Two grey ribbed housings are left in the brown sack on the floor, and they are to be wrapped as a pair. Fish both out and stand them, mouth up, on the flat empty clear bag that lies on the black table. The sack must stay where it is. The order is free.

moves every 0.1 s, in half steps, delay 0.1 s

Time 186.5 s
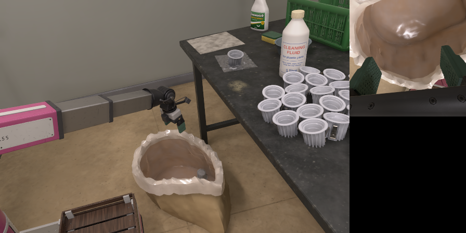C534 R476700519510599508566500425094e453643499

R499608502
R500608502500498502500
R500608502
R503608503
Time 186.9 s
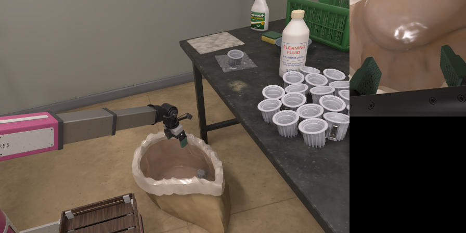C534 R476724519509599508567500425094e454664500

R503608503498500500500
R505608505
R505608505
R506608507500498502500
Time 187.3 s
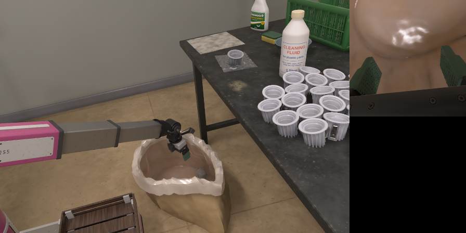C534 R477747520509599507567500425094e456686502

R508608506
R510608506
R511606510
R519604518
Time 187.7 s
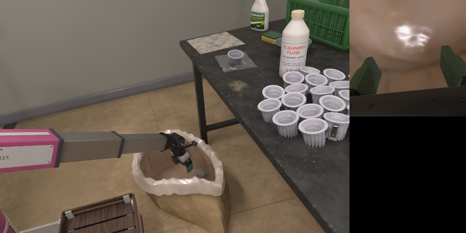C534 R478770522508599508567500426094e459707504

R529600528498498500500
R542590537
R550578546
R550562546
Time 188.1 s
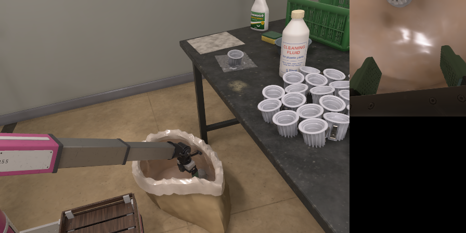C534 R486790529508599507568500427094e467726512

R545546541
R536532532
R529522526
R516512515
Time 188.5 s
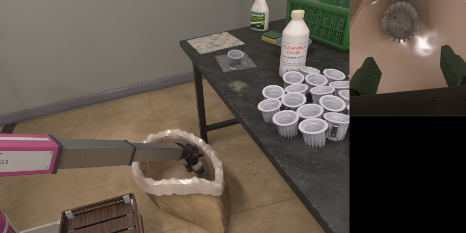C534 R494798536508599507568500427094e475734520

hold
R500498500
hold
R500498502
R506506507500500502500
R513518513
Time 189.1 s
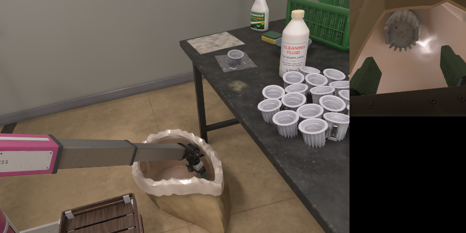C534 R495799537508599507568500427094e476735521

R519528518
R521530520500502500500
R521528520
R516522517
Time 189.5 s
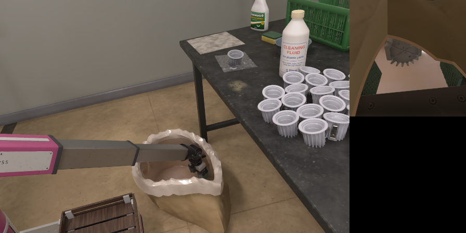C534 R499805541507600507567500426094e481742525

R511512510
hold
hold
hold
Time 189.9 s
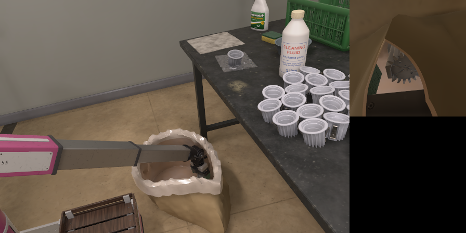C534 R501808542507600507567500426094e482743526

hold
R500498500500500500460
R500498500500500500460
R500498500500500502460
R500496500500500502465
R500496500500500500500
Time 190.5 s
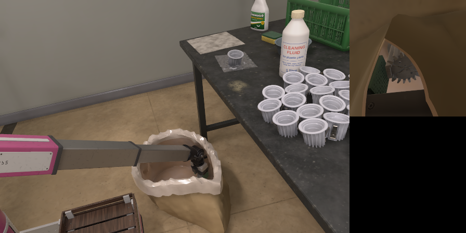C534 R501808542506600507567501426054e482743526

hold
hold
R490488492
R479474482
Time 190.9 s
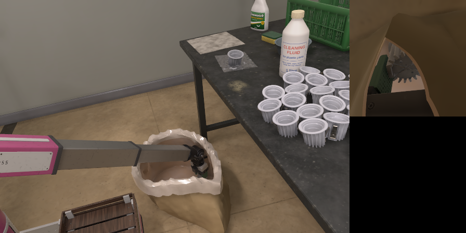C534 R500808542507600507567500426051e482743526

R468460471500500500490
R461450464
R450438454
R442426446
